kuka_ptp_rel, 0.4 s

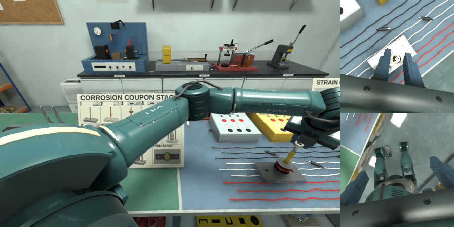R joints 132 30 -81 93 -48 114 -104, 335 -111 449, 0 0 -100, 0 -100 0, 110. L joints 89 6 -83 68 -119 81 59, 617 -23 174, 49 -3 -87, -7 -100 -1, 23. Torso joints 397. Base. Head 44 34. Camera 93 61 503, 60 57 -56, 69 -72 0

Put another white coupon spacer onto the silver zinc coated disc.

L: PTP_REL {A1 -3.21, A2 0.05, A3 -1.92, A4 -0.06, A5 -2.40, A6 -3.00, A7 1.31}
L: GRIP(13.5)
